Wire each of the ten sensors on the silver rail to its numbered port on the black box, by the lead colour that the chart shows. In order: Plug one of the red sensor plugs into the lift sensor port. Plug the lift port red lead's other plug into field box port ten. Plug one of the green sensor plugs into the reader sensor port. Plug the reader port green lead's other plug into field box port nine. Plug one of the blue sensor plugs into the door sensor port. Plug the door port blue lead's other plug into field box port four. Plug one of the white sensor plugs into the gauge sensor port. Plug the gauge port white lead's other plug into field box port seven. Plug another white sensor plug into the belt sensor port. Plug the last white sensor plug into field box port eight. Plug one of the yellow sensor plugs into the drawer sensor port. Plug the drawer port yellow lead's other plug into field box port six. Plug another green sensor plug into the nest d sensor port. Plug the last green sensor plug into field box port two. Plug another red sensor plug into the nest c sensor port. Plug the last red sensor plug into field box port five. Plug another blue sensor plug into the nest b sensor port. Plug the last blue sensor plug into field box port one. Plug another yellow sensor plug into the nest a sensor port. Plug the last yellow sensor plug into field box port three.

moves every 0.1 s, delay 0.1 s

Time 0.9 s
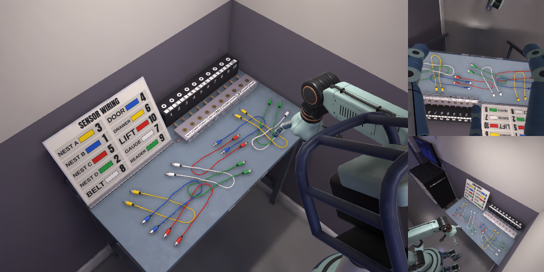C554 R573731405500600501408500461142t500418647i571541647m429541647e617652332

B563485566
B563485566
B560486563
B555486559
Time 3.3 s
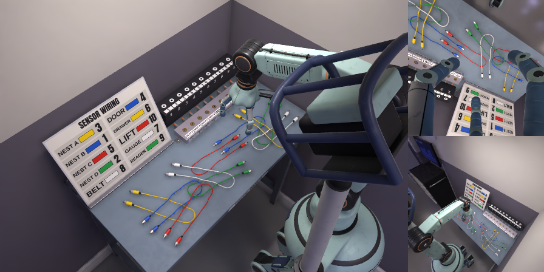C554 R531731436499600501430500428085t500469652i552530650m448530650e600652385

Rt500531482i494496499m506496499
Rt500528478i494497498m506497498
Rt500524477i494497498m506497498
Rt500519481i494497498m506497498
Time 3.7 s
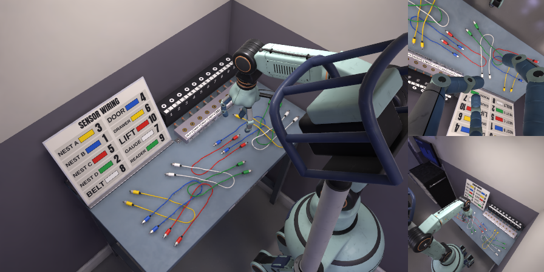C554 R531731436499600501430500428058t500509629i544525649m456525649e600652385

Rt500499506i493496498m507496498
Rt500504497i487493501m513493501
Rt500508487i489494502m511494502
Rt500510488i490494502m510494502
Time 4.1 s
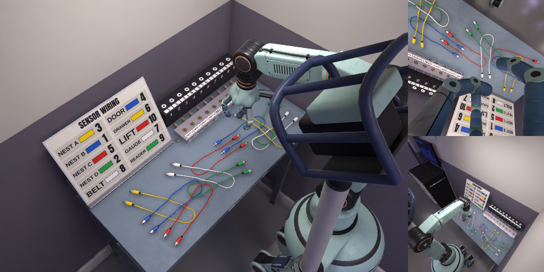C554 R531731436499600501430500428050t500519622i534520648m466520648e600652385

Rt500505491i488493500m512493500
Rt500501494i487492498m513492498
Rt500501495i488493498m512493498
Rt500501495
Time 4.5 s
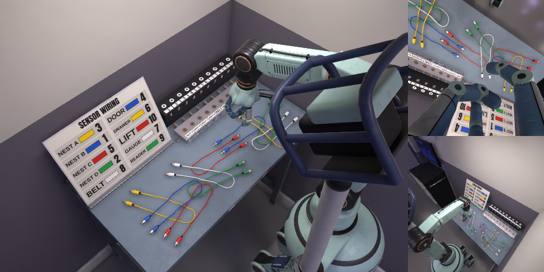C554 R531731436499600501430500428034t500527608i521512648m479512648e600652385

Rt500501495
Rt500500494
Rt500500496
hold
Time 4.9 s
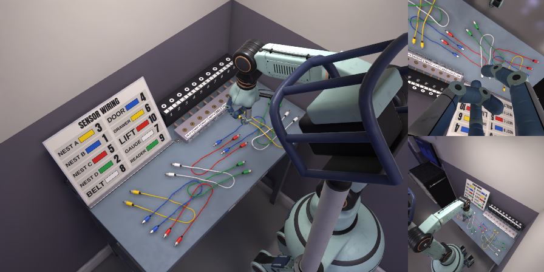C554 R531731436499600501430500428026t500528602i515509647m485509647e600652385

hold
R497510502504501495500t500500501
R493522505508503490500t500500502
R488534507510504488500
R487543510511504487500
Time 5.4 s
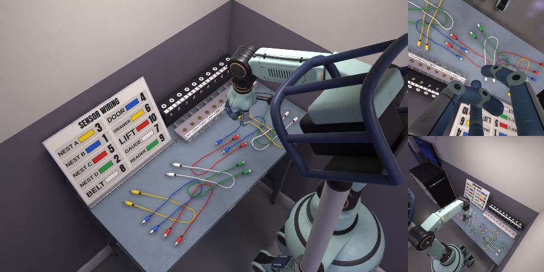C554 R530734436504600505430506429026t500528601i515509647m485509647e597652388

R488548511511503487500
R489548512510503488500
R491548512510503490500
R492548512510503490500
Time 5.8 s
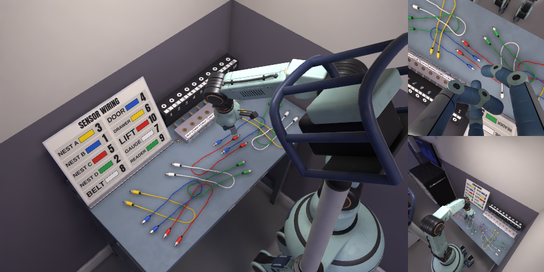C554 R525755442526594521430533437026t500528602i515509647m485509647e579657397

R495548513509503490500
R497549514509503490500
R501548515509503491500
R505545515508502492500
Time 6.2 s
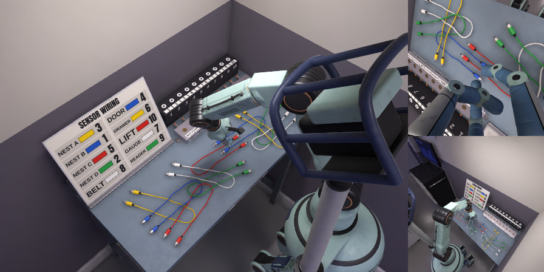C554 R522776448542585532434552447026t500528602i515509647m485509647e558667404

R510538514506501493500
R512528512504501495500
R511519509
R508513506501500500500
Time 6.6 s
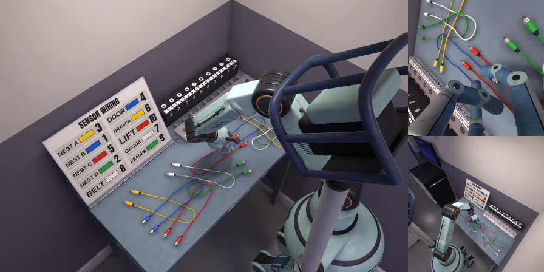C554 R525792454551577537438563453026t500528602i515509647m485509647e546678410

R505507503
hold
hold
hold
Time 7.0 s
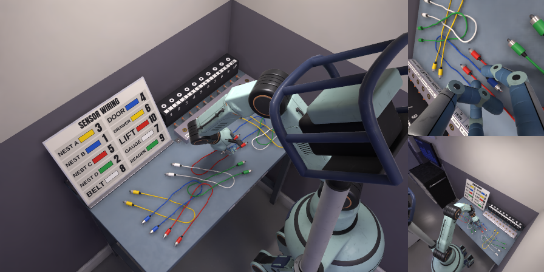C554 R528797456552576538438564455026t500528602i515509647m485509647e545680412

R500501500
R501503501
R503504502
R503504502
R503504502
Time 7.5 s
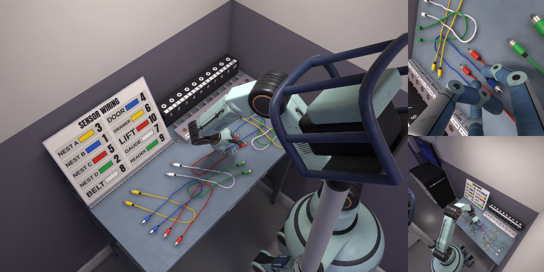C554 R529798457552577538438564455026t500528602i515509647m485509647e545680412

R502505502
R502505502
R502504502
R503504502
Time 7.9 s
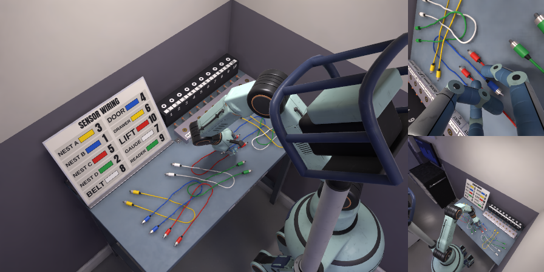C554 R530800458552577538438564455026t500528602i515509647m485509647e544681413

R503505502500501500500
R503505502
R503504502
R503504502
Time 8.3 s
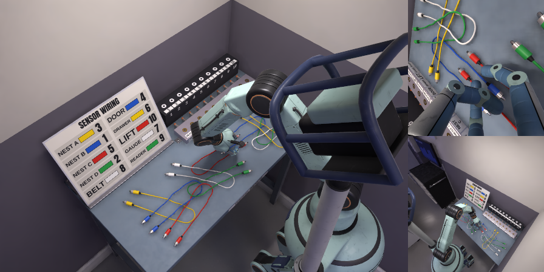C554 R531802458552577538438564455026t500528602i515509647m485509647e544682414

R503505502
R502505502
R502504502
R502504502
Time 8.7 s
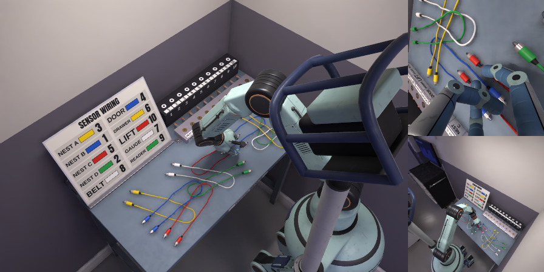C554 R532804459552576538438564455026t500528602i515509647m485509647e543683415

R503505502
R503505502
R503504502
R502504502500501500500
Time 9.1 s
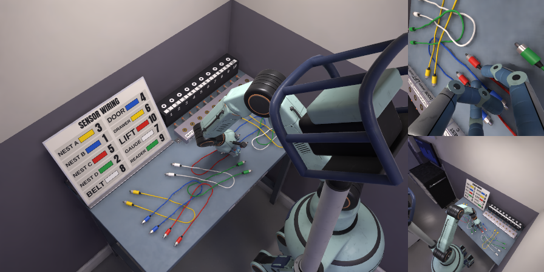C554 R534806460552577538438564455026t500528602i515509647m485509647e543684416

R502505502
R503505502
R503504502
R503504502
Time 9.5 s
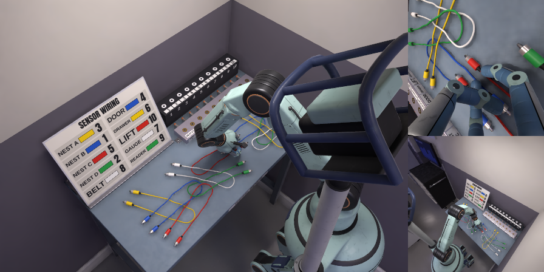C554 R535808461553576537438564456026t500528602i515509647m485509647e542686418

R503504503
R503503503
R504503503
R504503502
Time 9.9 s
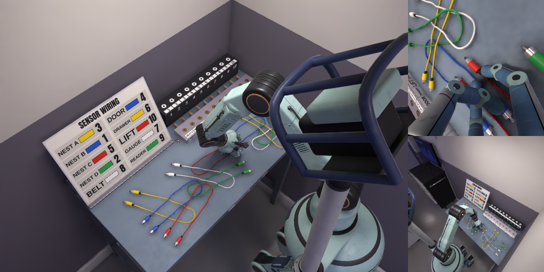C554 R536809462553577537438564456026t500528602i515509647m485509647e542687419

R503503502
R502504501
R501505501
R500505500
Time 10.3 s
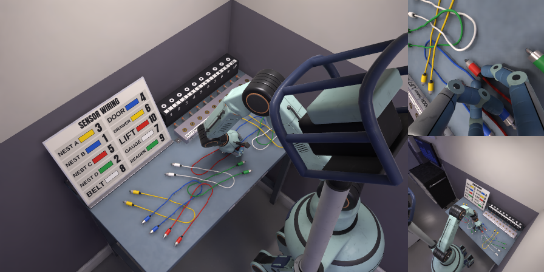C554 R537811463553577537438564456026t500528602i515509647m485508647e542687420

R500499500
R501498500i500501500
hold
hold
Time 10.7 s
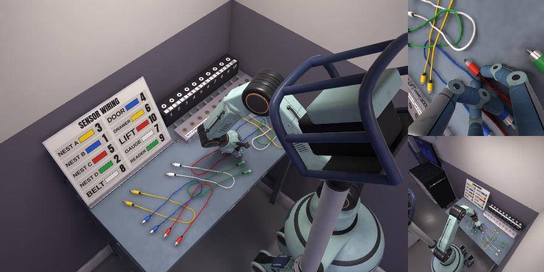C554 R537811463552577537438564456025t500528602i515508647m485508647e542687420

hold
hold
R500504500
R500507500
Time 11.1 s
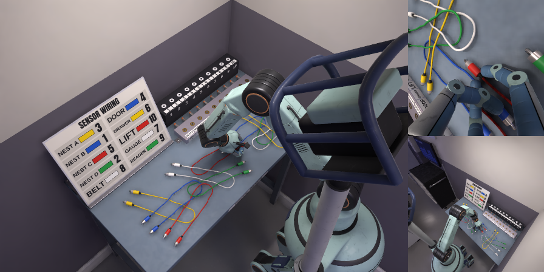C554 R537811463552577537438564456025t500528602i515509647m485508647e542687420

hold
R502504501i500503500
Ri500506501
Ri500508502
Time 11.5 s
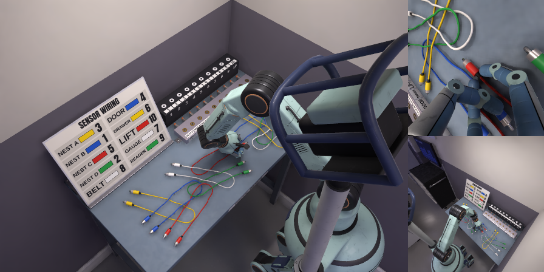C554 R537812463552577537437564456023t500528602i515506646m486504645e542688420

Ri500510502
Ri500512503
Ri499505502m515495493
Ri499502501m518494489
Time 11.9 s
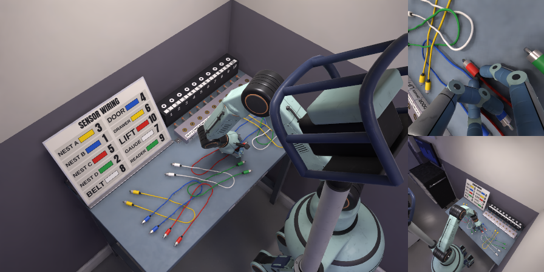C554 R537812463552577537438564456023t500528602i514507646m486504645e542688420

Ri500501501m518493489
Ri484492491m516493488
Ri482493489m516495487
Ri484493490m514494486
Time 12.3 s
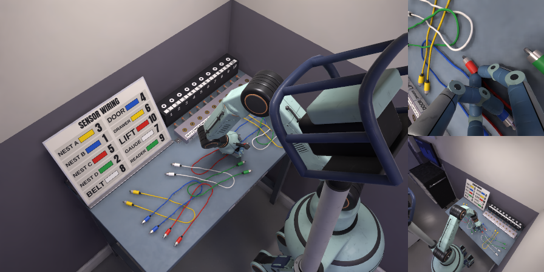C554 R537813463553577537438564456014t500528602i512504645m503497635e542688420

Rm511496487
Rm507497489
Rm506498490
Rt500500501m506498490
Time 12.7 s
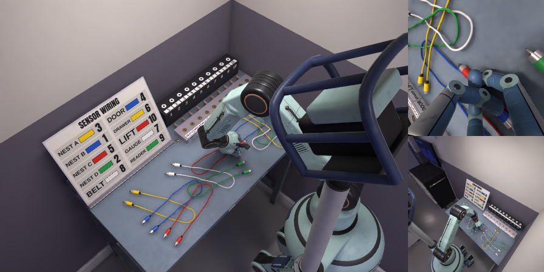C554 R538813463553577537438564456013t500528602i500500638m513491624e541689420

Rt500500501m506498489
Rt500499500m506498489
Rt500499501m506497489
Rm506497488
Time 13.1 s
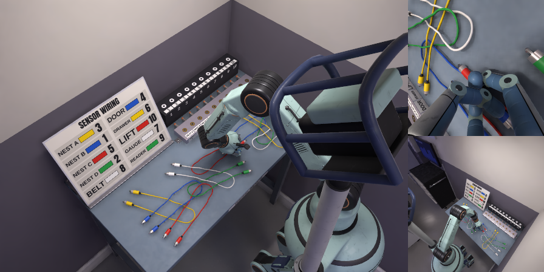C554 R538813463553577537438564456015t500529599i498499637m513492620e541689420

Ri502501504m502499498
Rt500500503i515509508m493505511
Rt500500504i514508507m489507514
Rt500500504i512508505m488508513
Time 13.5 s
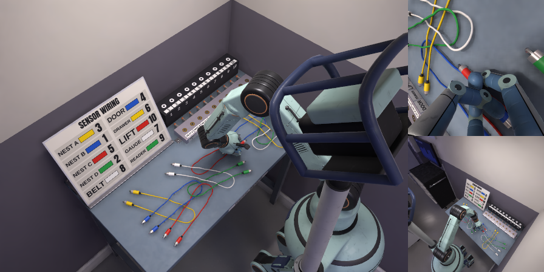C554 R537813463553577537438564456013t500529599i501500640m512492621e541689420

Ri513507503m486508512
Ri513508504m485509511
Rt500499499i513509504m485509511
Rt500499498i514512505m484510509
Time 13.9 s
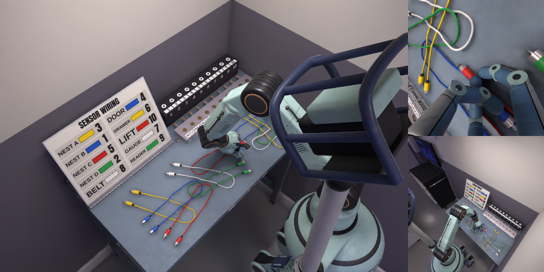C554 R537813463553577537438564456016t500529603i514506644m496502637e542688420

Ri515516505m483511508
Rt500500499i514518505m483512507
Ri513520504m483513506
Rt500500501i512521504m484514505
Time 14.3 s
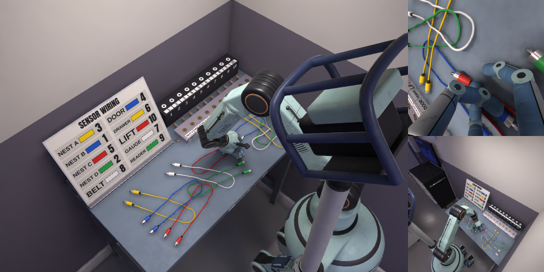C554 R537812463553576537438564456028t500528601i519508645m485507643e542688420

Ri512522504m485516505
Rt500500502i511523503m486517504
Rm486519504
R498505500i512522503m487520504
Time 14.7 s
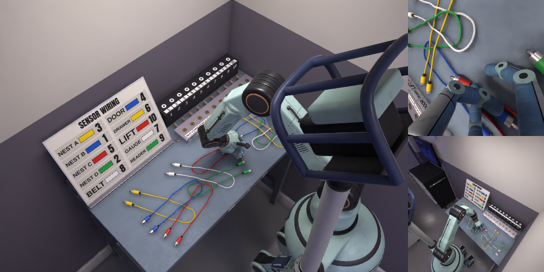C554 R538811463553576538438565456034t500528602i520512645m479511645e542688420

R496501498m488520503
R492495496i511519503m490520503
R490493494i509513503
R490492493i505503503m498508502
